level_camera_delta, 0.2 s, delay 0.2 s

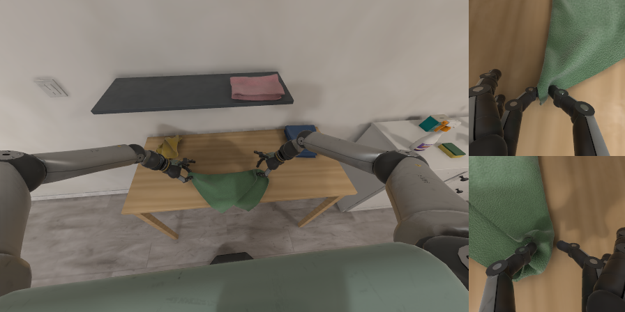R 136 726 469, -52 85 8, -2 -10 99, 31, tips 0 -25 145, 23 102 129, 0 23 146, -23 96 135. L -236 725 430, 52 84 16, 15 9 -98, 0, tips 0 10 146, 23 -78 145, 0 -8 148, -23 -78 145. Base. Head -6 52. Camera 765, 0 79 61, 100 0 0

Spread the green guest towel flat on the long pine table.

R511479500500500500522t500488500i500500500m500513500r500504497 L500500500500500500501t500471483i500500500m500541471r500500500 B500500500 E500499
